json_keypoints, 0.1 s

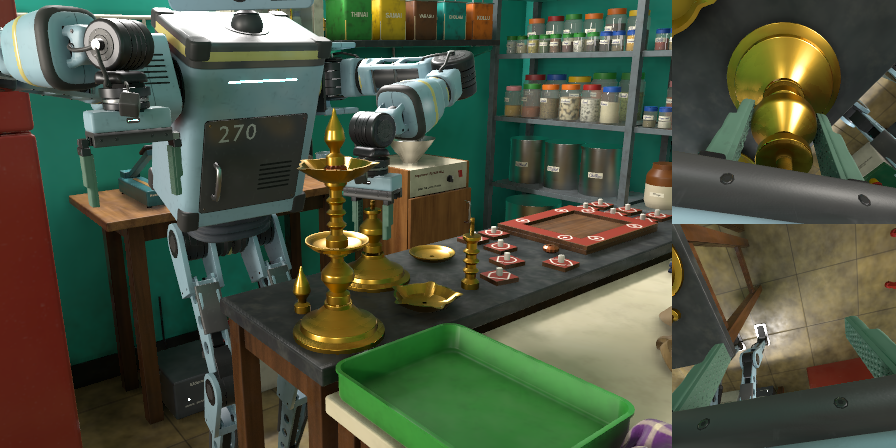R 477 -398 265, 0 0 -100, 0 -100 0, 110. L 421 87 104, 0 0 -100, -92 -39 0, 55. Base. Camera 1362 -653 449, -79 55 -26, 57 82 -2
{"right": {"points": [476.5, -398.6, 384.9, 477.0, -333.4, 265.0, 477.0, -463.4, 264.7]}, "left": {"points": [421.2, 87.1, 224.0, 386.8, 72.2, 104.0, 455.8, 101.4, 104.0]}, "base": [0.0, 0.0, 0.000]}

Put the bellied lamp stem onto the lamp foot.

{"right": {"points": [476.3, -398.6, 384.8, 476.8, -333.3, 265.0, 476.8, -463.3, 264.7]}, "left": {"points": [421.2, 87.1, 224.0, 380.5, 67.8, 104.0, 462.1, 105.7, 104.0]}, "base": [0.0, 0.1, 0.000]}
